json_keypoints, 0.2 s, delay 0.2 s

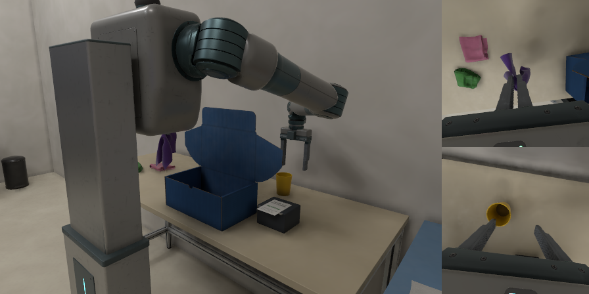R 719 -96 155, 0 0 -100, -2 -100 0, 97. L 500 523 257, 0 0 -100, -4 -100 0, 9. Base. Camera -432 -691 528, 73 65 -23, 67 -74 0
{"right": {"points": [719.6, -96.4, 274.6, 720.5, -37.7, 154.6, 717.8, -155.0, 154.6]}, "left": {"points": [500.2, 522.1, 377.4, 499.5, 508.1, 257.3, 500.6, 536.9, 257.5]}, "base": [0.0, 0.0, 0.000]}

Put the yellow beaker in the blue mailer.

{"right": {"points": [733.2, -48.6, 237.3, 735.0, 10.2, 117.4, 732.4, -107.1, 117.2]}, "left": {"points": [500.4, 521.9, 377.3, 499.8, 509.2, 257.3, 500.8, 535.7, 257.4]}}
